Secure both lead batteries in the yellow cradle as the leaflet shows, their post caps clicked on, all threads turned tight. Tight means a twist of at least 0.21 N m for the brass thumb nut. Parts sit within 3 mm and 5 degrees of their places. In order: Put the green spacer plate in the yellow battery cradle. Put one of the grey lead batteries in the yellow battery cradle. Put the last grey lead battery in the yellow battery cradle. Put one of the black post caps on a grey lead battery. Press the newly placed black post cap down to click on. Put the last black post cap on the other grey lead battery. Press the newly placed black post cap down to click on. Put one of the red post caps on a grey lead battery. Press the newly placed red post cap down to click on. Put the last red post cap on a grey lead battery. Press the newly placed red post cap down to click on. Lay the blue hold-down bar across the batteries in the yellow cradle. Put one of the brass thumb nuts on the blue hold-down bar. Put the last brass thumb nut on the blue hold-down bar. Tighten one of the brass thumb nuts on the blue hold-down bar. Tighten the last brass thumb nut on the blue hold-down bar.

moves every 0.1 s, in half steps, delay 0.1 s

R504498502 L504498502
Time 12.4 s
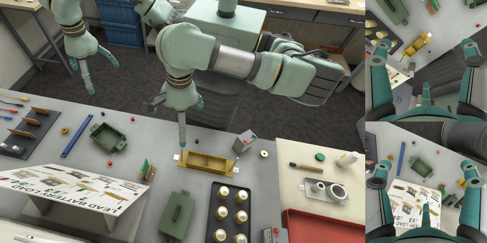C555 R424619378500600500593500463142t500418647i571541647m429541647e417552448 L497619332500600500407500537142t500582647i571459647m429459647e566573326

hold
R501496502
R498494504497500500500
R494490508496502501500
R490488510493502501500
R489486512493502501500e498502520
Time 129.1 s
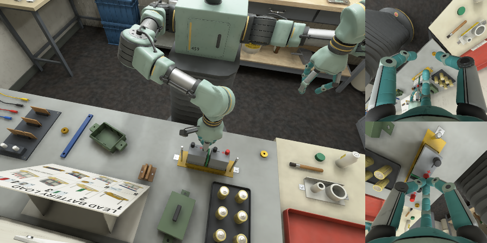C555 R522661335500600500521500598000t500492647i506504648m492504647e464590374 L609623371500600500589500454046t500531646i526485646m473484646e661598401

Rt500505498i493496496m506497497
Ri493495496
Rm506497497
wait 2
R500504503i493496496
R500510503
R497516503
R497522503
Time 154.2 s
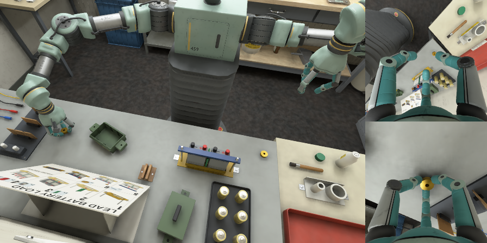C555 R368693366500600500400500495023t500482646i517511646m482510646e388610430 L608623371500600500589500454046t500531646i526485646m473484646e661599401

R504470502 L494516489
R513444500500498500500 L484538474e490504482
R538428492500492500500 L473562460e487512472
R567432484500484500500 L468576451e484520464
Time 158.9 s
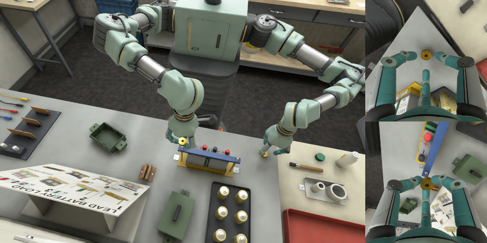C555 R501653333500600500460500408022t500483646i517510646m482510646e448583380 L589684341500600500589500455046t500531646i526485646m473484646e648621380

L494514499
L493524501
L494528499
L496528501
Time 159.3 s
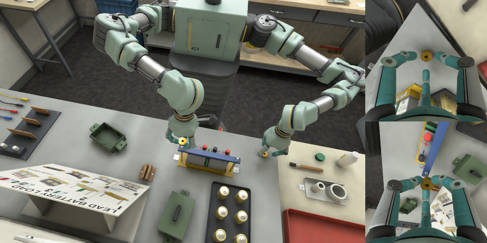C555 R501653333500600500460500408022t500483646i517510646m482510646e448583380 L589687341500600500589500455046t500531646i526485646m473484646e647623380

L498526501
L500520503
L500516503
hold
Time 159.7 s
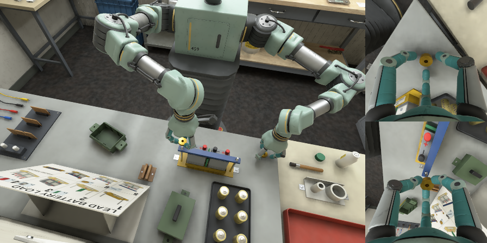C555 R501653333500600500460500408022t500483646i517510646m482510646e448583380 L589693341500600500589500455046t500531646i526485646m473484646e647626379

hold
hold
Ri482489490m520491489 Lt500495500i496502500m503502500
hold
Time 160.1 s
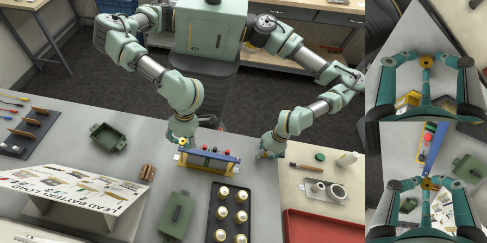C555 R501653333500600500460500408022t500483646i517510646m482510646e448583380 L589693341500600500589500455045t500531646i526485646m473484646e647626379

Lt500495500
Rt500509496i487493494m514493494 Lt500495500i496502500m503502500
Lt500495500m503502500
L498498504t500495500i497502500m503502500
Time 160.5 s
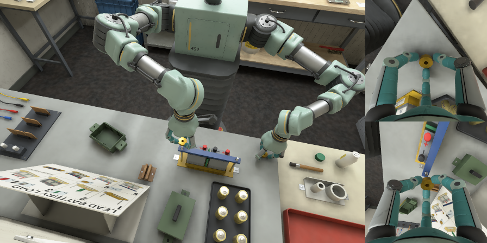C555 R501653333500600500460500408023t500482646i518510646m483511646e448583380 L589693341500600500589500455035t500524646i522487646m476486646e647626379

Rm514492493 Lt500495500i496502500m503502500
Lt500495500m503502500
Lt500495500i496502500m503502500
Lt500501500i499501500m503502500
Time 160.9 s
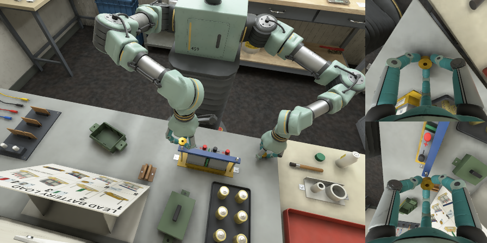C555 R501653333500600500460500408023t500482646i518510646m482511647e448583380 L588693341500600500589500455026t500518647i518489647m480488646e647626380

Lt500497499i497503499m503502499
Lt500491495i489507494m510506495
Lt500485493i483509491m516508492
Lm515508492
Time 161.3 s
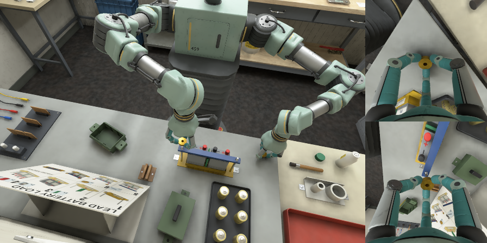C555 R501653333500600500460500408023t500482646i518510646m482511647e448583380 L588693341500600500589500455023t500517646i517490646m481489646e647626380

Lt500488494i485508492
Lt500489495m515509492
hold
hold
L498472501
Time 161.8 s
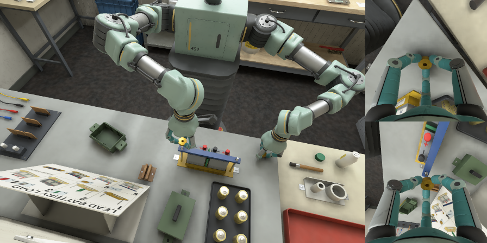C555 R501653333500600500460500408023t500482646i518510646m482511647e448583380 L588693341500600500589500455022t500516646i517490646m481489646e647626380

L498448501
L493424498498496501500e498464491
L485416497500492500500i484508492m516510492
L472412492500482500500t500487493i482509490m517511490
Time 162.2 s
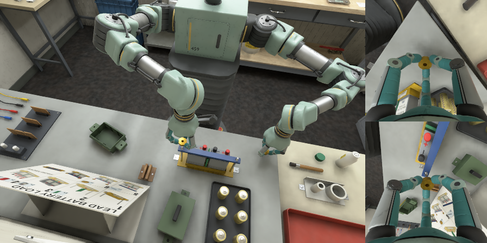C555 R501653333500600500460500408023t500482646i518510646m482511647e448583380 L588684340500600500590500456022t500516646i517490646m481489646e647623379

L459412485500472500500
L442418473500458500500
R498498504 L425424466500448500500t500487494
L415432463502440499500
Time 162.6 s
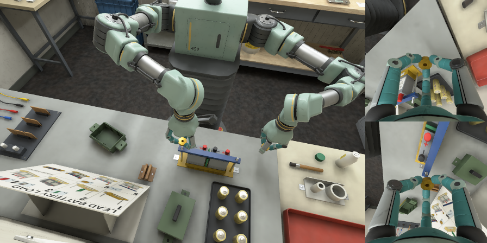C555 R501653333500600500460500408023t500482646i518510646m482511647e448583380 L578667336500600500598500480022t500516646i516490646m481489646e639615370

Ri486494493 L411434462500438500500
L411434462500438500500
L413434463499438498500
L415440463499440498500
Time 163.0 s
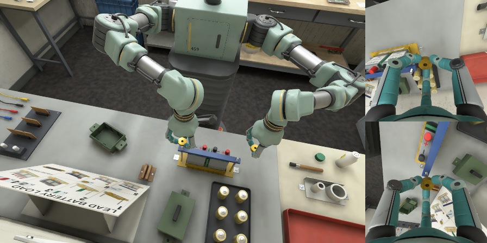C555 R500653333500600500460500408023t500482646i517511646m482510647e448583380 L564657329500600500599500515022t500516646i516490646m481490646e627612362

L422452468500444500500
L445484478500462500500
L471510490500480500500
L493520498
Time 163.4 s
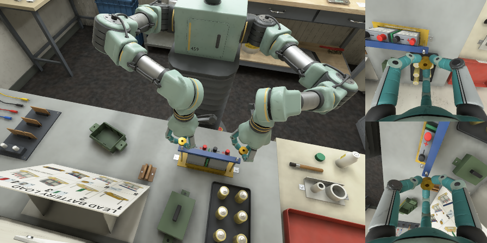C555 R500653333500600500460500408023t500482646i517511646m482510647e448583380 L551650323500600501589499545022t500516646i516490645m481490646e612608354

L500510503498498501500
L501500504i483509491m519510490
hold
hold
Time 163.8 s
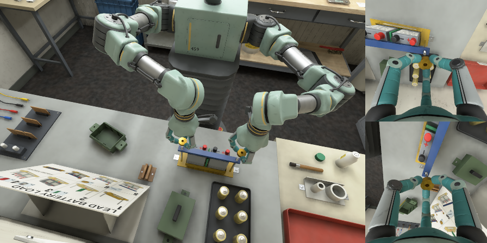C555 R501653333500600500460500408023t500482646i517511646m482510647e448583380 L551653323500600500589500546022t500516646i516490646m481490646e612610354

hold
hold
hold
Ri487492493
hold
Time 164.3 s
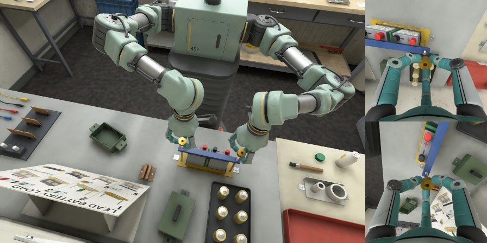C555 R500653333500600500460500408023t500482646i517511646m482510647e448583380 L551653322500600500589500546022t500516646i516490646m481489646e612610354

hold
hold
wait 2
R498502504 L497502503
R498508504 L497508503
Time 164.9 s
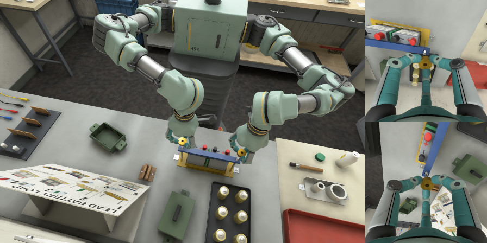C555 R501653333500600500460500408023t500482646i517511646m482510647e448583380 L551653322500600500589500546022t500516646i516490646m481489646e612610354

R497516505 L497516503
R497520505 L497518503
R498522504 L497522503
R498522504 L497522503
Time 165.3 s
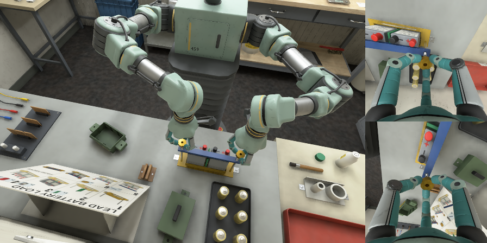C555 R500656333500600500460500408023t500482646i517511646m482510647e447584379 L551656322500600500589500546022t500516646i516490646m481489646e612612354

R498522504 L498522504
R498520504 L498520504
R500516503 L498518504
R500514503 L498516501
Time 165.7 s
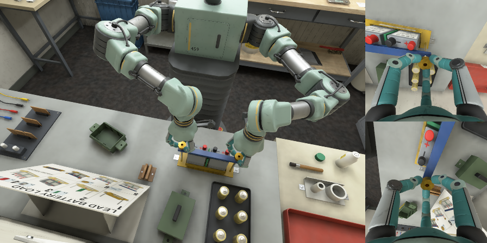C555 R500661333500600500460500408023t500482646i517511646m482510647e447587378 L550661322500600500589500546022t500516646i516490646m481489646e612615354

R500512503 L500512503
R498508504 L500510503
hold
Ri486492493m516492492
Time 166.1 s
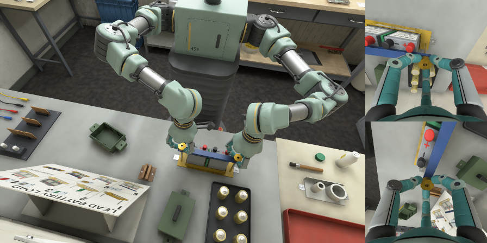C555 R500663333500600500460500408023t500482646i518511646m482510647e447589378 L550663323500600500589500546022t500516646i517490646m481489646e612617354

L498502501
Rt500511495i484491491m517491490
Rt500512494i482490490m519490489 Li482507491
R498502501500508500500t500513494i481490490m520489489 L498502501499508498500
R498500501500548500500 L498502501499548498500
R498500501500594500500 L497502500500596500500
R498500501500626500500 L497502500500628500500
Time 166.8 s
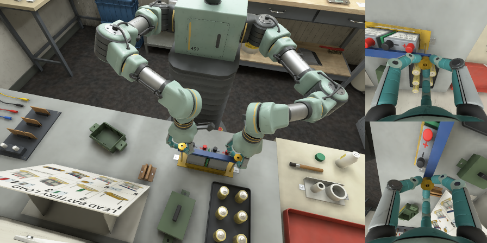C555 R500663333500600500445500417022t500483646i518510646m483511646e447589378 L551663323500600499595500530022t500516646i516490646m481490645e612615354

R497500500500636500500 L496502501500636500500
R496500501500638500500 L494502502500638500500
R496500501500638500500 L493502501500638500500
R496500501500638500500 L493500501500640500500
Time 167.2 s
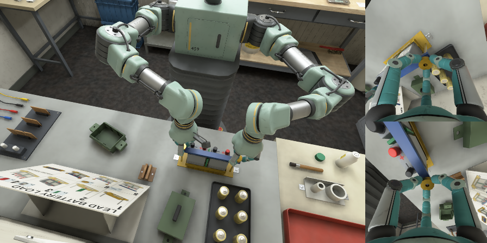C555 R501663333500600500403500476022t500483646i518510646m483511646e447591377 L551663322500600499591500458022t500517646i516490645m481490645e613611355

R494500502500638500500 L493500504500640500500
R494500502500640500500i480492490m518488490 L493500504500640500500
R495500504500640500500 L494500505502638499500i484508492m519509490
R495500504498640501500 L495500507500638497500
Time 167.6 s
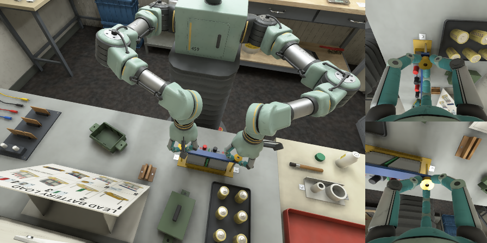C555 R501663333500600500419500559022t500482646i518509646m484510646e446592377 L550663321500600499525499403022t500517646i516490645m481490645e613606355

R495500507500638500500 L495500507500638500500
R497500505500638500500 L496500508500640500500
R497500505500638500500 L498500507500640500500
R498500507501638502500 L499500508502640499500
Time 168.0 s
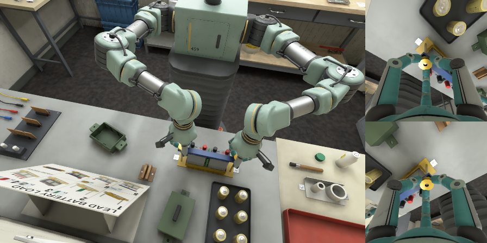C555 R500663332500600500505500600022t500482647i517510646m483509646e445595377 L550663321500600499433499426022t500517646i516490646m481490645e612600355

R498500507500638500500 L501500507502638499500
R499500506500638500500 L501500507502638499500
R499500506500638500500 L502500506500638500500
R499500506500638500500t500514493m519491489 L502500506500638500500
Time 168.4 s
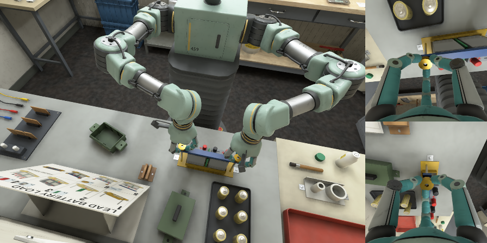C555 R500663332500600500580500560022t500482647i517510646m482509646e445598377 L549663322500600500400500505022t500517646i516490646m481490645e611596355

R501500504500638500500e502532496 L503500503500638500500
R501500504500638500500 L503500503499638498500
R503500503500638500500 L504500502499638498500
R503498503500640500500 L503500500500638500500
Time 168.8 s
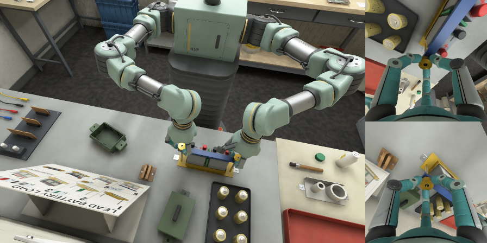C555 R500663333500600500599500487022t500482646i517510646m482509646e444602376 L549664322500600500431500573022t500517646i516490646m481490645e611594356

R501498502500632500500 L503500500500630500500
R501498502500590500500 L502500499500590500500
L502500499499544498500
hold
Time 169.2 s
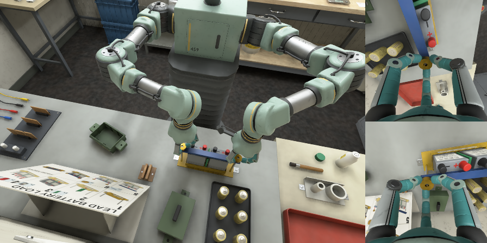C555 R500663333499600500558501418023t500482646i517510646m482510646e444606376 L550664323500600500506500600022t500517646i516490646m481490645e610592356

hold
Rt500511496i486493493m515493493 L500500497500498500500t499490495i487506494m515506493
R500498500499496498500t500504499i495498498m505497498 L500498497500496500500t500496498i496502498m505502498
R500498500500494500500t500499500i501500500m499500500 L500498497500494500500t500501500i501500500m499500500
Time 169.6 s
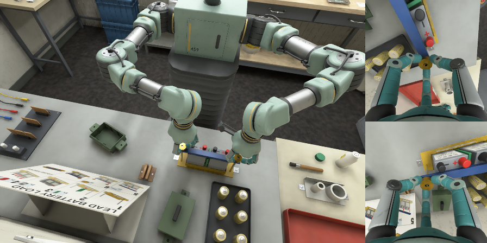C555 R500663333500600500557501418023t500482647i517510646m482510646e444606376 L550664322500600500507500600022t500517646i516491646m481490645e610591356

R501498502500486500500t500498499i502501500m498501500 L502498499500486500500t500502500i502498500m498499500
R501498502500448500500t500497499i502502500m498502500 L502496499499448498500t500502500i502498500m497498500
R501498502500406500500t500497500i503502500m497503500 L500496500499406498500t500503500i503497500m497497500
R500496503500376500500t500494500i504502500m496504500 L500496503497376500500t500507499i505496500m497497500
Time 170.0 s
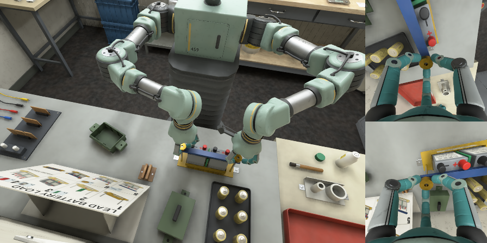C555 R500663333500600500567500426028t500479646i519511646m480510646e445606376 L550664322500600500495500600028t500521647i519490646m479489646e610592356

R498494504500368500500m497502500 L498496504498368501500t500507500i504497501m499499501
R498496504500366500500t500497500 L499496506498366501500t500505500m500499501
R498496504500368500500 L498496504500368500500t500501501
R498498504500368500500 L500498503500368500500t500499500
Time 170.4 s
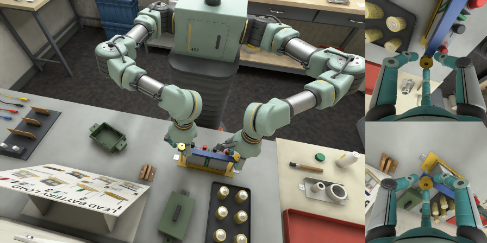C555 R500663333499600500600501508037t500473646i523513646m477513646e445600376 L550663322500600499417500556039t500528647i523486647m477487646e611595356

R498498501502366499500 L498498501500366500500
R498498501502366499500 L500498503500366500500
R500496503500366500500 L500496503500366500500
R498496504500368500500 L500498503500366500500
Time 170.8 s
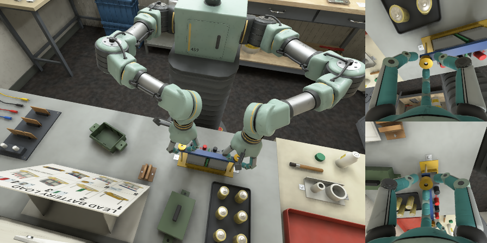C555 R500663333500600501567500574037t500473647i523513646m477513646e446597377 L550663322500600500401500485038t500527647i524486647m477487647e611597355

R498498504500368500500 L498498504500366500500
R498498504500368500500 L498496504500368500500
R497498503500366500500 L498498504500368500500e499528496
R498498504500366500500 L497496503499368498500
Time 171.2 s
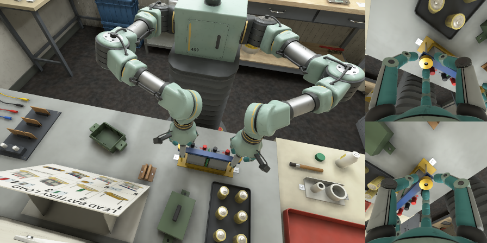C555 R500663333499600500478500598037t500473647i523513646m477513646e446593377 L550663322500600500456500410038t500527647i524486647m477487647e612602355

R500496503502366499500 L497498503499366498500
R500498503502366499500 L497498503500366500500
R498498501500366500500 L500498503500366500500
R497498503500368500500 L500498503500368500500
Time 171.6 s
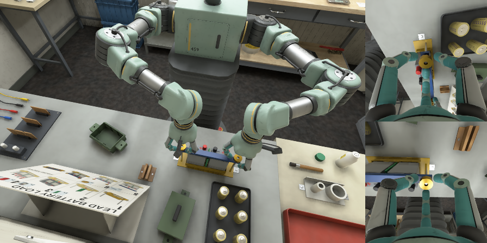C555 R500663333500600501417499556037t500473647i523513646m477513646e447591377 L550663322500600500529500404038t500527647i524486647m477487647e612605355

R498496504500368500500 L500496503500368500500
R498496504502368499500 L498498504500368500500
R500498503502366499500e504500499 L498496504500366500500e492536496
R500498503500366500500 L497498503500366500500
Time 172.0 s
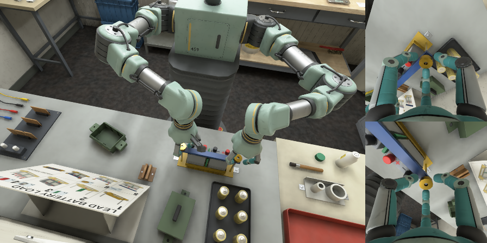C555 R500663333499600500403499475037t500473647i523513646m477513646e448589378 L550663322500600500591500459038t500527647i524486647m477487647e612610354

R500498503500366500500 L497498503500366500500
R498498504500366500500 L500498503500368500500
R498498504502374499500 L500496503500376500500
R498498504500414500500 L500496503500414500500
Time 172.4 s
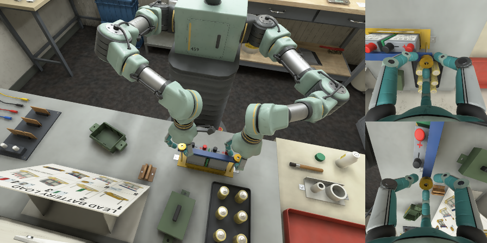C555 R500663333499600500456500410037t500473647i523513646m477513646e448588378 L550663322500600500591500542038t500527647i524486647m477487647e611616354

R500496503500460500500
hold
hold
R497498503
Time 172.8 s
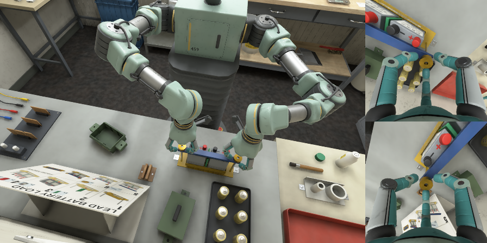C555 R500663333499600500493500400037t500473647i523513646m477513646e448588378 L550663322500600500569500573038t500527647i524486647m477487647e611619354

hold
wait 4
R497498503500502500500t500505500i497498500m504498500 L498498504499502498500t500495500i495503500m504503500
R497498503500504500500 L498498504499504498500
R498498504500506500500t500505500i497498501m504498500 L498498504500506500500t500495500m504503500
